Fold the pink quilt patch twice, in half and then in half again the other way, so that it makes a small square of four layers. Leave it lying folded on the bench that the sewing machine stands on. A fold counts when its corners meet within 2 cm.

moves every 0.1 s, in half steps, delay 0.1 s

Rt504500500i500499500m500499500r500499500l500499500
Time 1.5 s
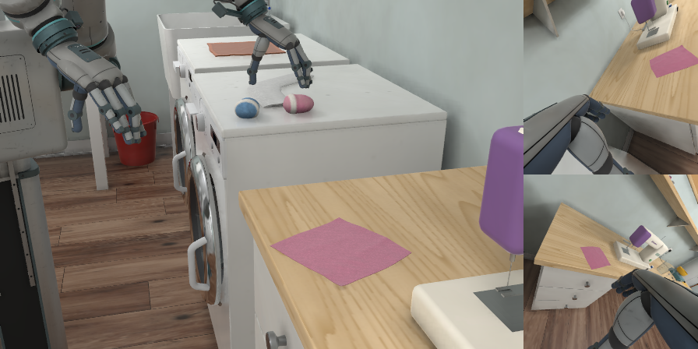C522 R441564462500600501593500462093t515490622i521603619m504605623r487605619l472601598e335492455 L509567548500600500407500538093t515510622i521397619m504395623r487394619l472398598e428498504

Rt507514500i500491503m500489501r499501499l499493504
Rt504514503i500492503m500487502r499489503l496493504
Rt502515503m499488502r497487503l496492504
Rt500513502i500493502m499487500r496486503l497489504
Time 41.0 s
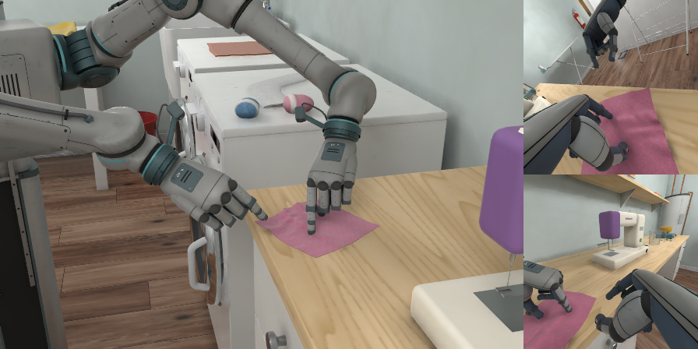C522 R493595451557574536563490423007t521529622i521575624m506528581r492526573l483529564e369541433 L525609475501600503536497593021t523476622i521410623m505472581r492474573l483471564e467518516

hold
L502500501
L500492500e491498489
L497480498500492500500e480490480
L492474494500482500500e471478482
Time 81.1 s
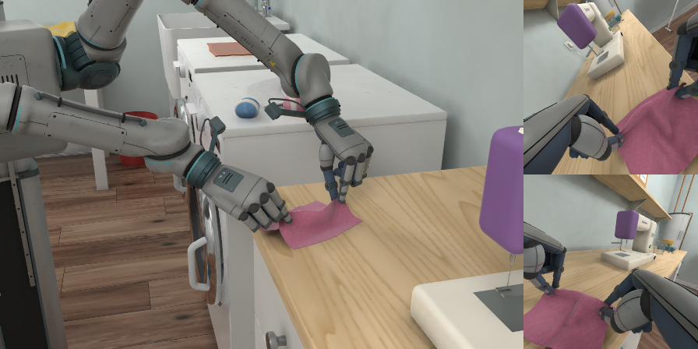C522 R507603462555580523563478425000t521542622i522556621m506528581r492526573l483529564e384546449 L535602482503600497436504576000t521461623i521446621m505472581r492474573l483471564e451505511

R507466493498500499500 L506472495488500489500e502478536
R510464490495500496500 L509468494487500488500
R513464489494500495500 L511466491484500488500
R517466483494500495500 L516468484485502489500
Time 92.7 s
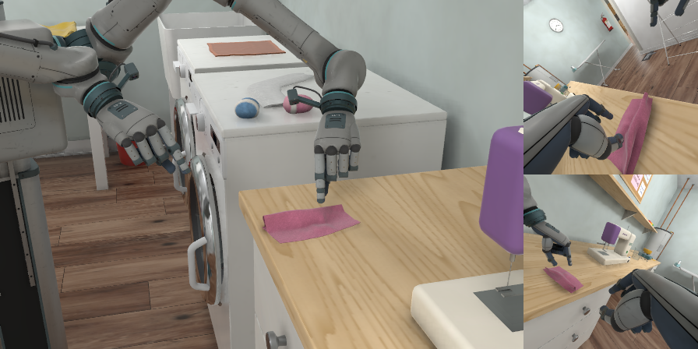C522 R458584470538592502563476426000t521544622i521590623m506529581r492526573l483529564e359520436 L528598479500599486523514596005t521461623i521411623m505472581r492474573l483471564e466510526

R423486494494498515500 L489492477507560497500e509554443
R450492494496500512500 L489492477507558500500e510560445
R475496497 L488494476507558500500e509562453
L488496479506556499500e506564455
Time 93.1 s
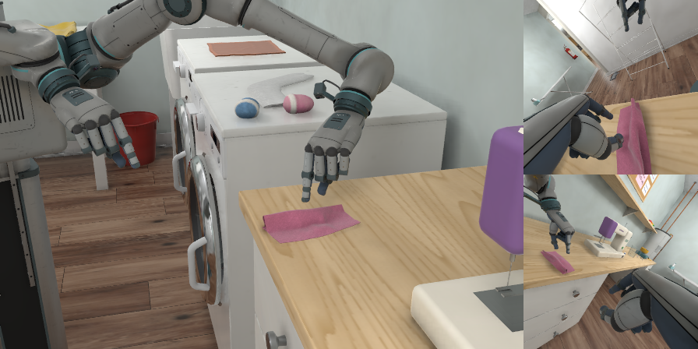C522 R440580469528596497566479428000t521544622i521590623m506529581r492526573l483529564e347514434 L525596474497600492563508577005t521461623i521410623m505472581r492474573l483471564e468522514

L490502480508548496500e495562452
L490510483509536491500e490546456
L491514489507522490500e486522468
L495512496506510492500e486508478
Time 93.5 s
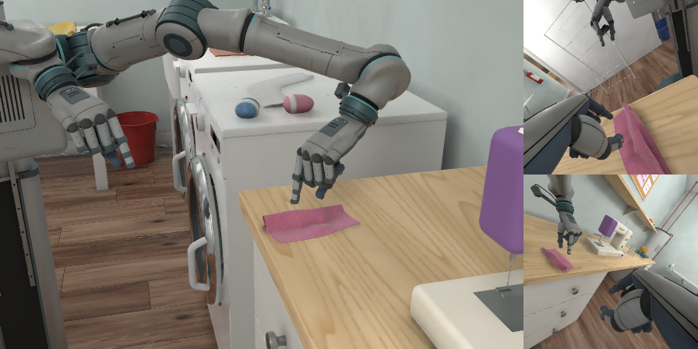C522 R439580469527596497566479428000t521544622i521590623m506529581r492526573l483529564e346513434 L523597470499600499587501550005t521461623i521410623m505472581r492474573l483471564e468534504

Le491504489
hold
hold
hold
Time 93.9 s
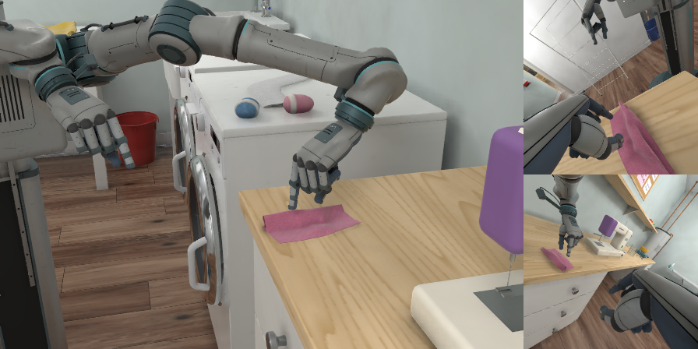C522 R439580469527596497566479428000t521544622i521590623m506529581r492526573l483529564e346513434 L522598470503600502589497545005t521461623i521410623m505472581r492474573l483471564e466535501

Lt500513500
Lt501513500
Lt500514500
hold
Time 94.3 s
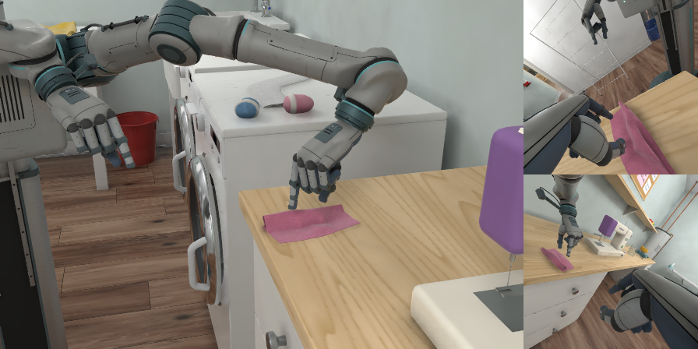C522 R439580469527596497566479428000t521544622i521590623m506529581r492526573l483529564e346513434 L522598470503600502589497546015t522471623i521410623m505472581r492474573l483471564e466535501

hold
hold
hold
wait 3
L490504500500506500500
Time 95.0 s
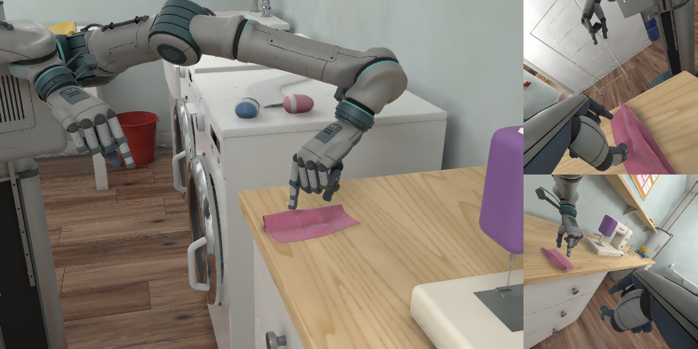C522 R439580469527596497566479428000t521544622i521590623m506529581r492526573l483529564e346513434 L522598470503600502589497546021t521477623i521410623m505472581r492474573l483471564e466535501

L480510500500510500500e483496483
L471512499499514502500e478498476
L468514499499516502500
L475516504500512500500
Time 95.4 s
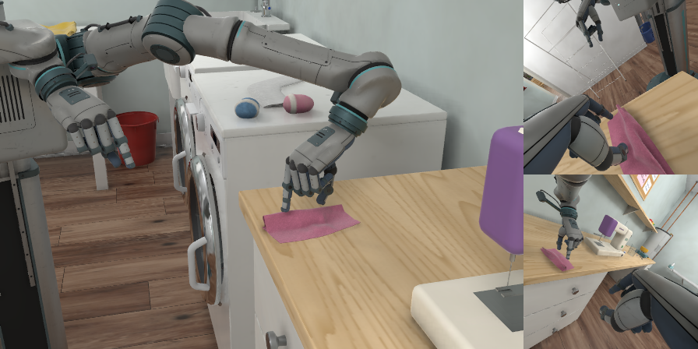C522 R439580469527596497566479428000t521544622i521590623m506529581r492526573l483529564e346513434 L518600470502600501592497540021t521477623i521410623m505472581r492474573l483471564e463534498

L483516510500508500500
L488516513
L492516514502502501500
L494514515
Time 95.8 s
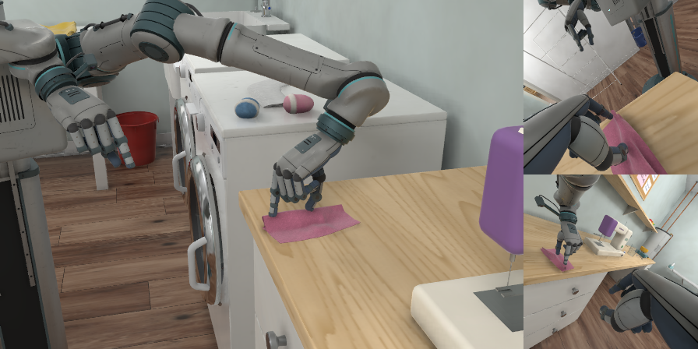C522 R439580469527596497566479428000t521544622i521590623m506529581r492526573l483529564e346513434 L514604472502600501594498533021t521477623i521410623m505472581r492474573l483471564e459533496

L493514513
L495512511
L496512509
L497510508
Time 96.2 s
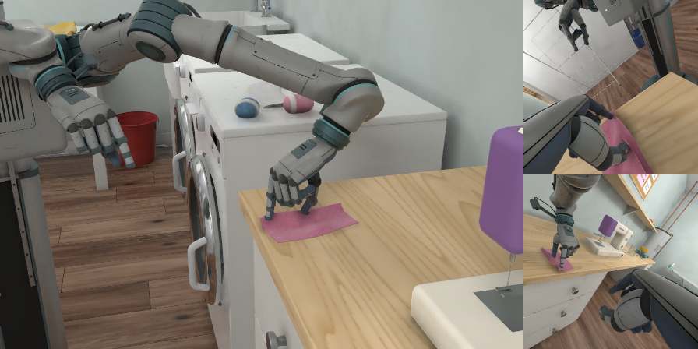C522 R439580469527596497566479428000t521544622i521590623m506529581r492526573l483529564e346513434 L513607474502600501594498533021t521477623i521410623m505472581r492474573l483471564e458532495

L498508503
hold
hold
hold
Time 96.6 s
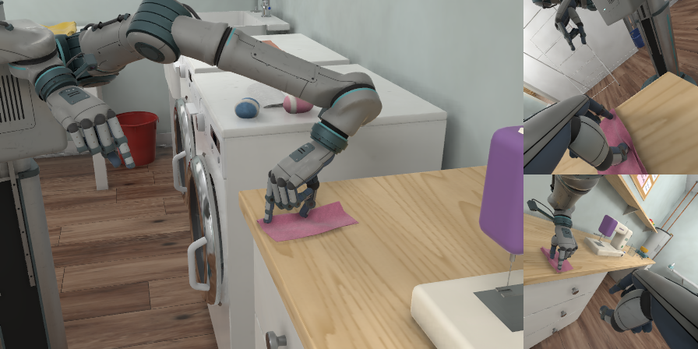C522 R439580469527596497566479428000t521544622i521590623m506529581r492526573l483529564e346513434 L512608475502600501594498533021t521477623i521410623m505472581r492474573l483471564e458533495

L500502500
L499504502
L499506502
hold
L500502500
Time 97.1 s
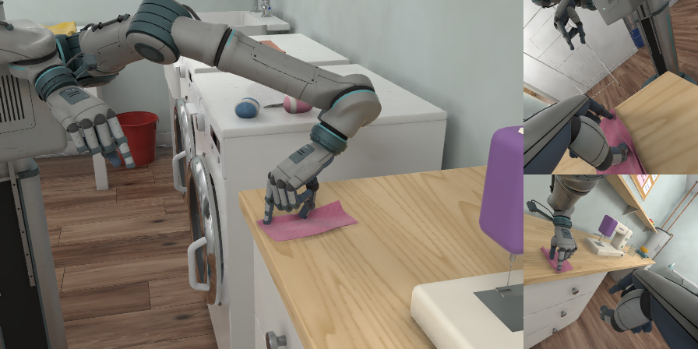C522 R439580469527596497566479428000t521544622i521590623m506529581r492526573l483529564e346513434 L512609476502600501594498533021t521477623i521411623m505472581r492474573l483471564e458533494

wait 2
L500494500
L502486501
L507476500500498500500
L516470499500494500500
